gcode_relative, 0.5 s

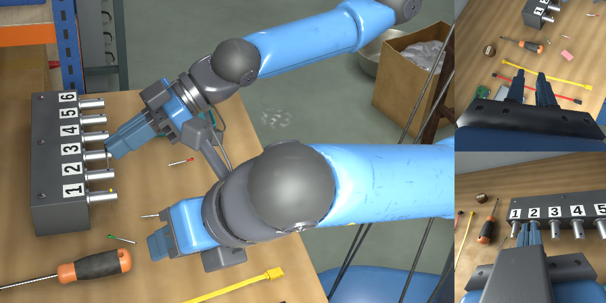R 610 -142 94, 88 4 -47, 3 -100 -3, 4. L 614 151 174, 31 -56 -77, -95 -18 -26, 24. Camera 759 638 710, -31 -72 -62, -93 37 4

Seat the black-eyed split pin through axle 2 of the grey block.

T1 G91 G1 X-0.5 Y-0.5 Z-10.5 A0.0 B0.0 C0.0 S0.0
